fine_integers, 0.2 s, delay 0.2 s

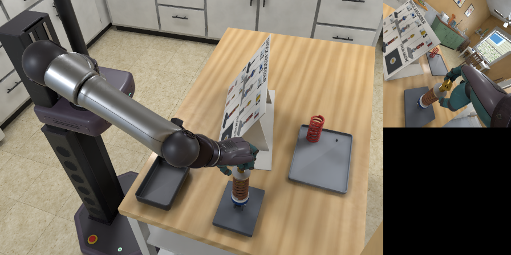R 626 -150 227, 13 16 -98, 63 74 21, 42, tips 15 19 124, 23 77 125, 6 75 125, -10 40 66, -21 40 59. Base. Camera 761 -677 930, -30 63 -71, 93 36 -7
62640,-15024,22708,10555,28709,3054,4221,1478,1878,12399,2344,7683,12507,633,7514,12484,-994,4046,6606,-2096,3959,5910,0,0,0

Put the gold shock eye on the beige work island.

61905,-13371,23157,10745,29220,1158,4167,1487,1865,12398,2344,7583,12507,638,7473,12485,-997,4061,6566,-2069,3962,5921,-22,18,-3
